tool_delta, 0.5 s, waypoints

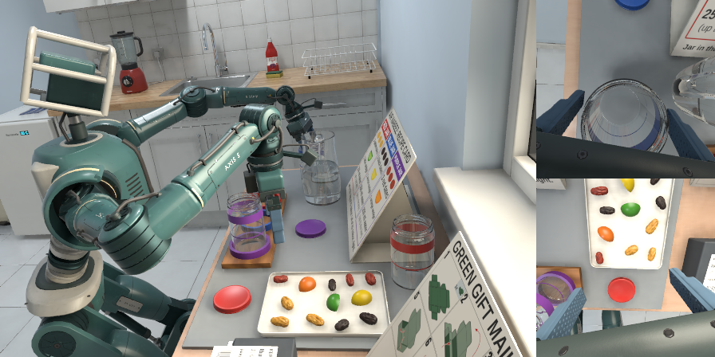R -41 426 772, 0 100 -1, 12 -1 -99, 110. L 90 520 1422, 36 93 -12, -31 0 -95, 104. Base. Camera 637, -5 39 92, 99 12 0

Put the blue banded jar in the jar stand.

R500500500 L496500509500500500472 B500500500
